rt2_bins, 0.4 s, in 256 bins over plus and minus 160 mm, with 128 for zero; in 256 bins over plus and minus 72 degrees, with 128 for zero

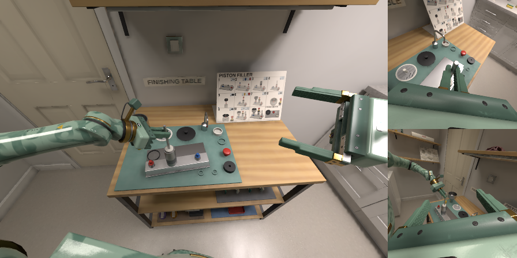R 377 -134 445, 30 95 -7, 89 -25 39, 110. L 447 185 251, 59 -58 -57, -70 -71 0, 9. Base. Camera 129 16 626, 69 14 -71, 20 -98 0

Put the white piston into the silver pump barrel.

0 128 128 128 128 128 128 0 128 128 116 128 128 128 255 128 128 128
